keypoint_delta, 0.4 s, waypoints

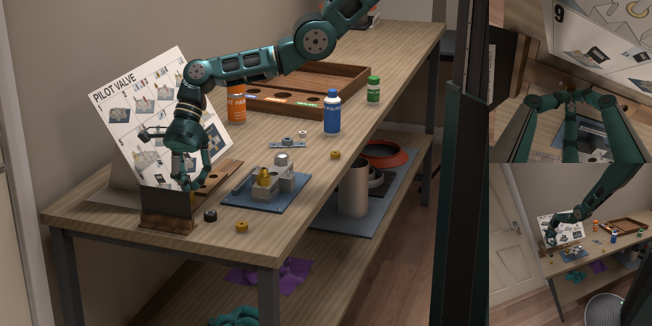R -150 733 1553, 0 100 0, 50 0 87, 6, tips 0 -11 152, 11 6 152, -9 5 152. Base. Camera 1636, -1 40 91, 100 3 0

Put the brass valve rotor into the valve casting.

R523466507501500504498500495t500516491i480489486m521489486 B500500500
